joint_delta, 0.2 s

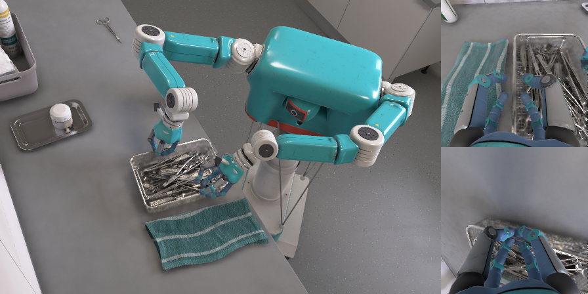R joints 79 87 -58 113 -93 95 134, 464 -412 948, 22 -20 -95, 3 98 -20, 3, tips 0 -9 122, 6 0 123, 0 8 122, -6 0 122. L joints 110 6 -78 58 -105 43 -8, 555 -243 978, 50 -60 -63, -26 -79 55, 36, tips 0 25 124, 25 0 123, 0 -24 123, -25 0 123. Torso joints 320. Camera 1190 -159 2030, -60 -6 -80, -27 95 13

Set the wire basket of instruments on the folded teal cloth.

R504496498498499510493497t501523482i464500464m503465468r531501471 L485496487506479483512499t500500500i500500500m500500500r500500500
